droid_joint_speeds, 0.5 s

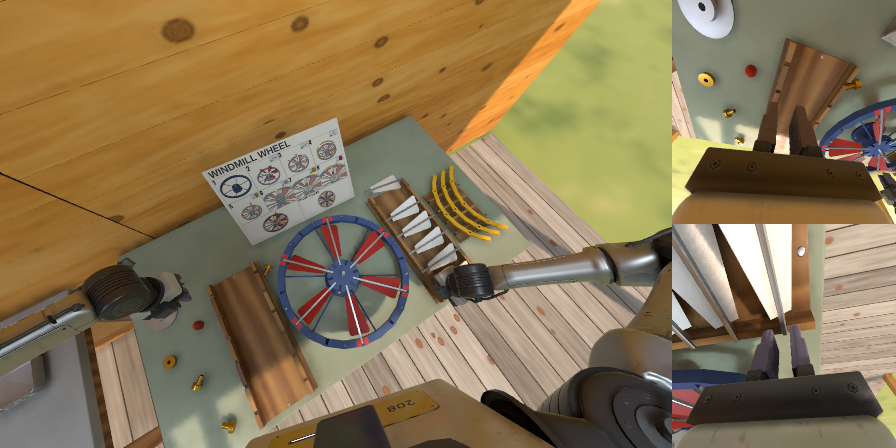R joints 58 74 -123 129 -148 53 154, 202 -348 64, 0 0 -100, -96 -27 0, 17. L joints 90 73 -122 126 70 -64 -99, 352 353 195, 0 -1 -100, 39 -92 1, 18. Torso joints 484. Base. Head -15 69. Camera 214 -14 801, 35 -9 -93, -26 -97 0

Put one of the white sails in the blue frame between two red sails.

[-0.29, -0.04, 0.26, -0.11, -0.03, -0.02, -0.04, 0.81, 0.00, 0.00, 0.00, 0.00, 0.00, 0.00, 0.00, 0.81, -0.001, 0.000, 0.000, 0.000, 0.00, 0.00]
